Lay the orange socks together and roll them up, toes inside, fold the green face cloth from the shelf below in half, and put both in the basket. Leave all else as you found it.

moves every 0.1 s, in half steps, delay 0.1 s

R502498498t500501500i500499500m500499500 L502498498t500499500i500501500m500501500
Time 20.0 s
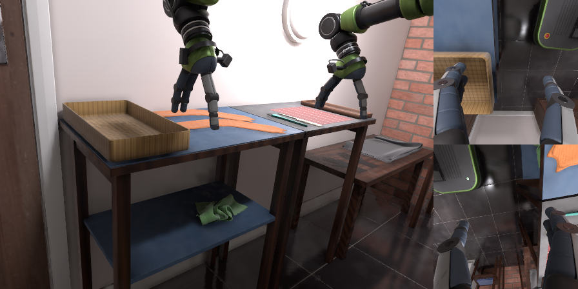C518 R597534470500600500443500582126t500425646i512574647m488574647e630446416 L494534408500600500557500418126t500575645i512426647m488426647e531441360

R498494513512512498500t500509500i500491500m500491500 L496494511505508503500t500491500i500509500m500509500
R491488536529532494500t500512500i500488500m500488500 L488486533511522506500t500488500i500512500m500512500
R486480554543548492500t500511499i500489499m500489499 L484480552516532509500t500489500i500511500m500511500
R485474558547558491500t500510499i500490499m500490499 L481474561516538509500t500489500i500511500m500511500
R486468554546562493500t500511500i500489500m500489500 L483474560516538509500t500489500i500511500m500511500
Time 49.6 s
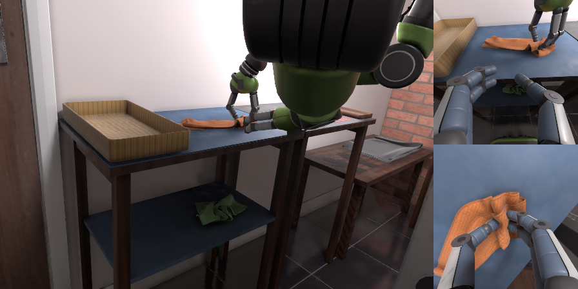C518 R529554487511599496593488464010t500481645i512509648m488507648e612501436 L532545436442541570580513559030t500524645i512477646m488477646e522488312

Rt500513495i500488494m500489494
Rt500521491i500482491m500483491
Rt500521490i500482491m500483491
Rt500520491
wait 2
R487478498503490518500
R473454497508478533500
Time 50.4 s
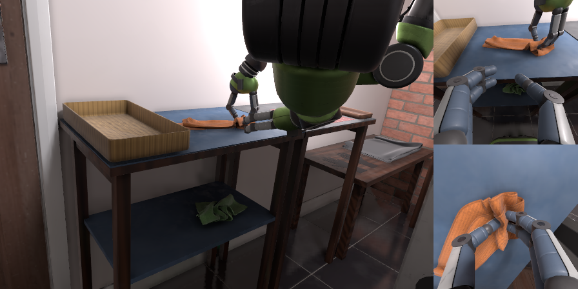C518 R529554487511599496593489464006t500483644i512507646m488506647e612501436 L532545436442541570580513559030t500524645i512477646m488477646e522488312

R461440497511470545500
R459440498511470549500
R457448498510470549500
R457456498508470551500
R463468499506472550500
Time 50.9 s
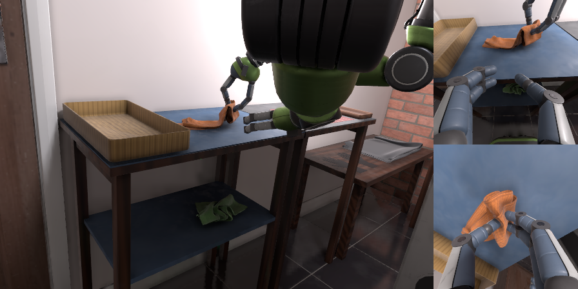C518 R519542487477597502596523486005t500483644i512506646m488506647e618502433 L532545436442541570580513559030t500524645i512477646m488477646e522488312

R474482501503474548500
R500510502503478538500
R525532503501484526500
R543546502501488516500
R547546501
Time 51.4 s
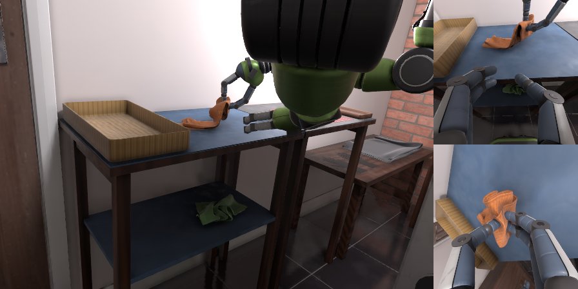C518 R517543488449586498586551503005t500484644i512506646m488506647e622502430 L532545436442541570580513559030t500524645i512477646m488477646e522488312

R545542501501496504500
R541538500
R529526501
hold
hold
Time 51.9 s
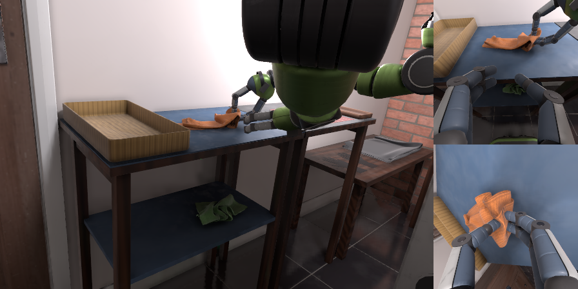C518 R525551488447585497585553505005t500484644i512506646m488506646e626502426 L532545436442541570580513559030t500524645i512477646m488477646e522488312

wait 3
R502498500
R500492500499500494500t500518492i500486493m500486492
R496474499502498477500t500506497i500500498m500500497
R489458498502498459500t500487501i500522501m500522501
R485454499504500446500t500476502i500533501m500533501
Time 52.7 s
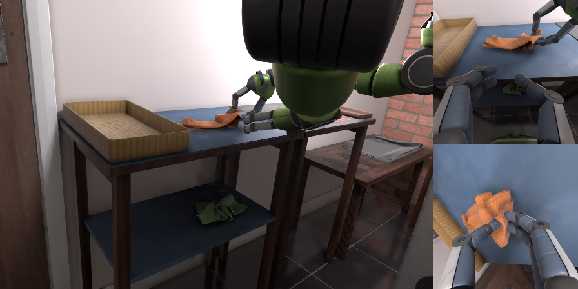C518 R525550488451587497587549505006t500484644i512507646m488507646e626502427 L532545436442541570580513559030t500524645i512477646m488477646e522488312

R482462501505502442500t500473502i500533500m500533500
R480470500505502442500t500484500i500518499m500519499
R480476500503500442500t500495499m500507499
R481480498503500442500i500501500
R484482499504500448500t500501500
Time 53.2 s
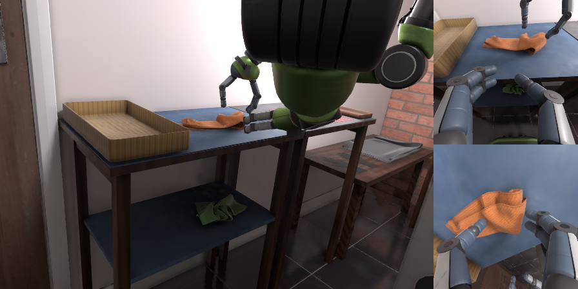C518 R522543488492600499600508506066t500458645i512541646m488541646e612501438 L532545436442541570580513559030t500524645i512477646m488477646e522488312

R489488498503502465500
hold
hold
hold
hold
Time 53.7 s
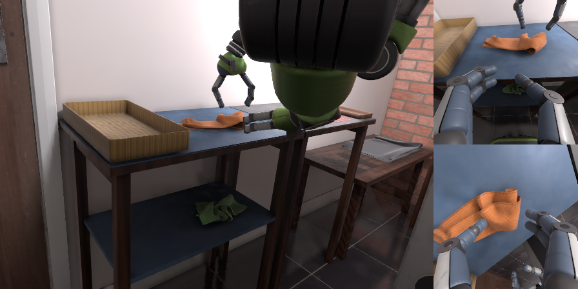C518 R520541487517598501598483505065t500459645i512541647m488541646e600498443 L532545436442541570580513559030t500524645i512477646m488477646e522488312

hold
hold
R493528497t500502500i500498500m500498500
R489556494500502502500t500505500i500495500m500495500
R486568492500504502500
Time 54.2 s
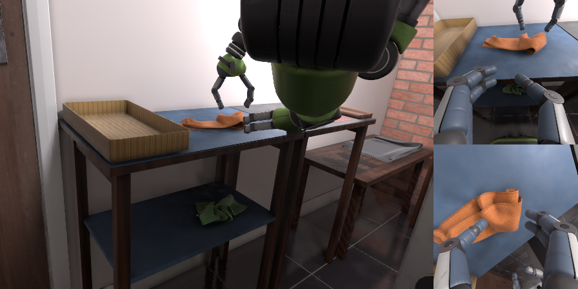C518 R519543487517599501598483505063t500460645i512540647m488540646e600498443 L532545436442541570580513559030t500524645i512477646m488477646e522488312

R488560492t500505500i500495500m500495500
R491542494500502502500t500505500i500495500m500495500
R495526495500502502500t500505500i500495500m500495500
R500512498t500505500i500495500m500495500
Rt500504501i500495500m500495500
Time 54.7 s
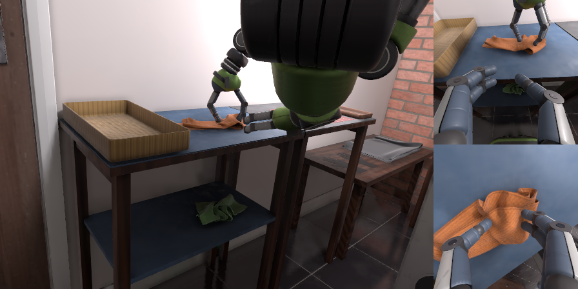C518 R516553486515599501599485503048t500468645i512533647m488533647e600497443 L532545436442541570580513559030t500524645i512477646m488477646e522488312

Rt500504501i500495500m500495500
Rt500504501i500494500m500495500
Rt500505500i500494500m500495500
Rt500505500i500494500m500495500
Rt500505500i500494500m500495500
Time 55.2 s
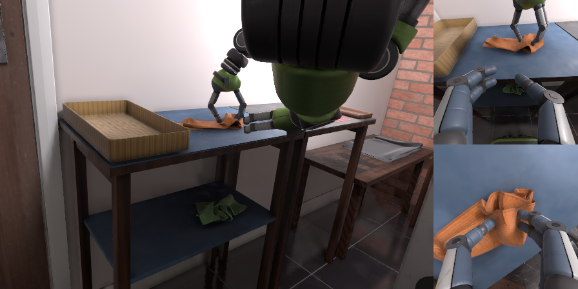C518 R516553486515599501599485503034t500475645i512526647m488526647e600498443 L532545436442541570580513559030t500524645i512477646m488477646e522488312

Rt500504500i500494499m500495500
Rt500504500i500494499m500495500
Rt500504501i500494500m500495500
Rm500495500
Rt500504500i500495500m500494500
Rt500505500i500493500m500494500
Rt500506500m500494500
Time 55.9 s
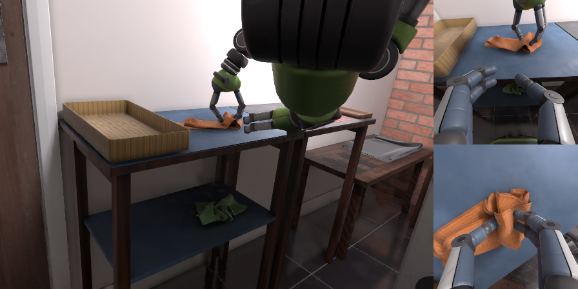C518 R517554486515599501599485503022t500481646i512520647m488520647e600497443 L532545436442541570580513559030t500524645i512477646m488477646e522488312

Ri500493499m500493499
Rt500501500i500497499m500492499
hold
Rt500503499i500496499m500497499
Rt500512496i500490497m500491497
Rt500519492i500484494m500485494
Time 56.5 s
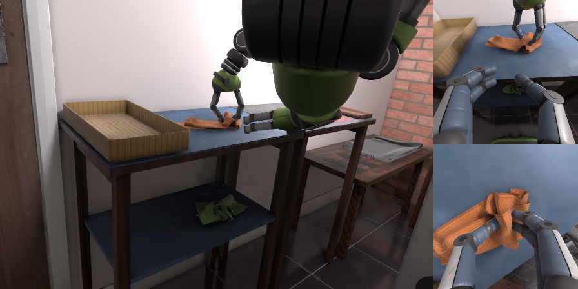C518 R517554486516599501599484503016t500483646i512518648m488516648e600497443 L532545436442541570580513559030t500524645i512477646m488477646e522488312

Rt500522489i500481492m500482492
Rm500482492
Rt500518491
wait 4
R490482492498488519500
R477460484495476538500
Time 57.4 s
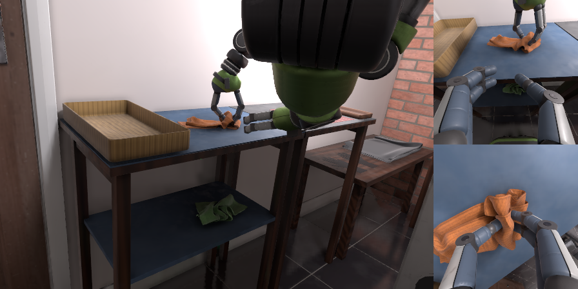C518 R517554486516599501599484503008t500489644i512514646m488515647e600497443 L532545436442541570580513559030t500524645i512477646m488477646e522488312

R468446480491468551500
R463444477488466553500
R459450477486466554500
R457456478484466552500
R457462480482466552500
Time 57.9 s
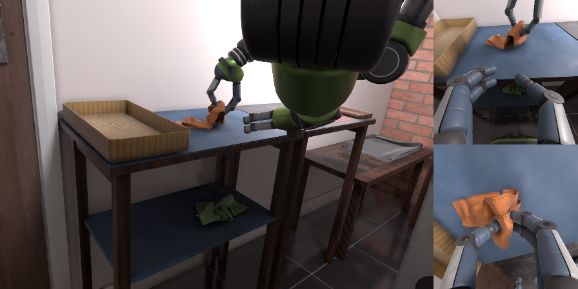C518 R509544482483598494595518524008t500489644i512514646m488514646e606499441 L532545436442541570580513559030t500524645i512477646m488477646e522488312

R464472484481468550500
R489500498486474541500
R519530513489478529500
R539548523493484518500
R546550526494490511500
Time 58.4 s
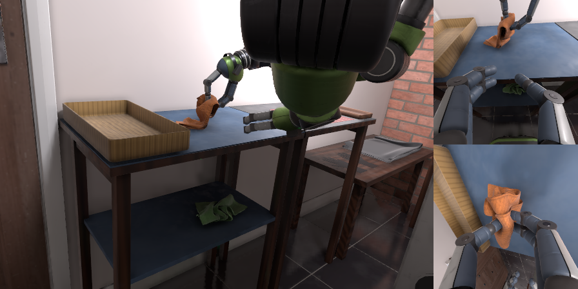C518 R503541480455586476576551540007t500489644i512513646m488513646e607499444 L532545436442541570580513559030t500524645i512477646m488477646e522488312

R545546524497494505500
R543540522
R529524515
hold
hold
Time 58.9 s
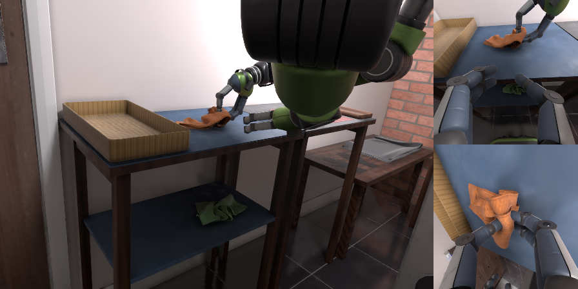C518 R512551485452583471571556542007t500489644i512513646m488513646e608499446 L532545436442541570580513559030t500524645i512477646m488477646e522488312

hold
R497482496509500484500t500517492i500485494m500485494
R493466495520500468500t500507496i500494497m500494497
R488456492526500456500t500486501i500512500m500512500
R488460490528500454500t500472502i500525501m500525501
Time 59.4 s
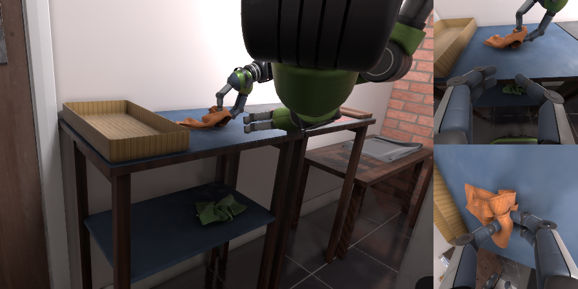C518 R512549485460588475576547545008t500488644i512514646m488514646e608499445 L532545436442541570580513559030t500524645i512477646m488477646e522488312

R486466490530500454500t500471501i500526500m500526500
R484472489530500454500t500480500i500518500m500518500
R482476489528500454500t500493500i500507500m500507500
R482480489526500456500m500502500
R488486492519500470500
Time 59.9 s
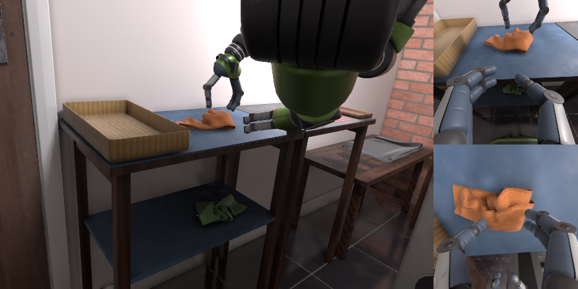C518 R509542483494600496586507551065t500458645i512540647m488540647e598496446 L532545436442541570580513559030t500524645i512477646m488477646e522488312

R495492495
hold
hold
hold
hold
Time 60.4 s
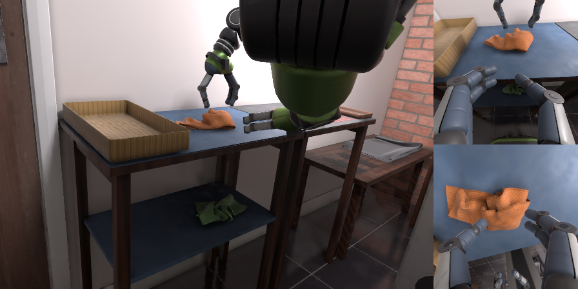C518 R508540483508600505586491551064t500459646i512540647m488540647e593495446 L532545436442541570580513559030t500524645i512477646m488477646e522488312

hold
R501528496502506498500t500505500i500495500m500495500
R501556494501512496500
R500568492501516496500t500505500i500495500m500495500
R499558494502514498500t500505500i500495500m500495500
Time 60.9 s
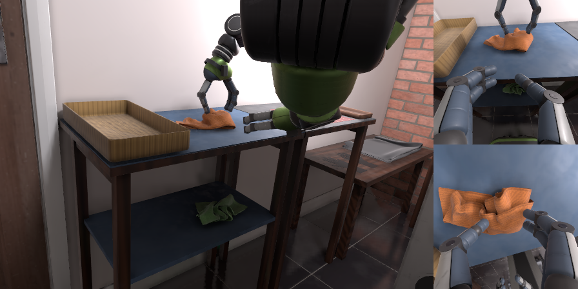C518 R507547482510599505588489547057t500463646i512536647m488537647e593495446 L532545436442541570580513559030t500524645i512477646m488477646e522488312

R499542496502510500500t500505500i500495500m500495500
R501526496t500505500i500495500m500495500
R502512498t500505500i500495500m500495500
Rt500505500i500495500m500495500
Rt500505500i500494500m500495500
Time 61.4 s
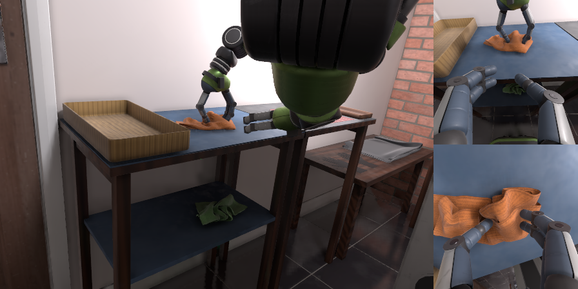C518 R507553481511599505590488542043t500470646i512531647m488531647e593495445 L532545436442541570580513559030t500524645i512477646m488477646e522488312

R504504499500500500500t500505500m500495500
Rt500505500i500494500m500494500
Rt500505500
R502504498t500505500i500494500m500494500
Rt500505500i500494500m500494500
